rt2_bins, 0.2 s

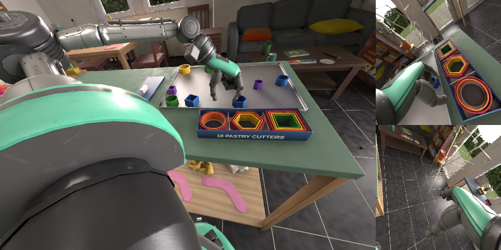R 461 -259 366, -1 0 -100, 100 0 -1, 96, tips 15 -12 123, 21 106 124, 4 106 125, -13 107 122, -28 104 102. L 405 344 85, -1 -2 -100, -77 63 -1, 34, tips 15 -12 125, 15 -79 125, 6 -43 75, -10 -40 66, -21 -39 60. Base. Head 57 40. Camera 118 71 355, 30 64 -70, 83 -54 -14

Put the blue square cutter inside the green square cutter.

0 128 128 128 128 128 128 0 128 128 128 128 128 128 128 128 128 128 128 128 128 128 128 127 142 128 129 127 156 175 128 126 128 128 128 128 128 128 127 128 128 128 128 128 128 128 128 128 128 128
